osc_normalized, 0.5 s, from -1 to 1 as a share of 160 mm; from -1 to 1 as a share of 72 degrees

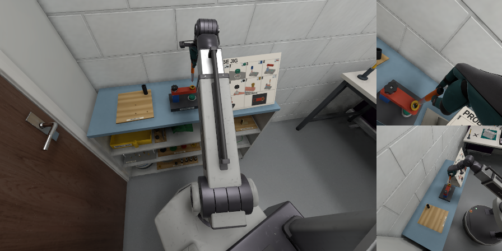R 613 -234 269, 3 1 -100, 94 -34 3, 0, tips 15 35 122, 16 61 122, 7 33 70, -8 29 64, -17 31 56. Camera 18 134 690, 51 -29 -81, -49 -87 0

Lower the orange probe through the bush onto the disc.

[-0.006, 0.006, -0.222, -0.006, 0.003, 0.000, 1.00, 0.000, 0.000, 0.000, 0.000, 0.000, 0.000, 0.000, 0.000, 0.000, 0.000, 0.000, 0.000, 0.000, 0.000, 0.000]
